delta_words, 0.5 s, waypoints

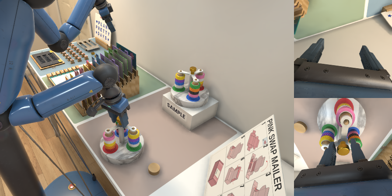R -96 565 634, 12 98 17, -82 0 57, 39. L -202 408 1288, 28 89 36, -26 -29 92, 94. Base. Camera 1573, 1 58 81, 100 -1 0

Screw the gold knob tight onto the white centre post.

R right 2 down 1 away 2 tipnear 9 tipleft 6 L right 0 B500500500
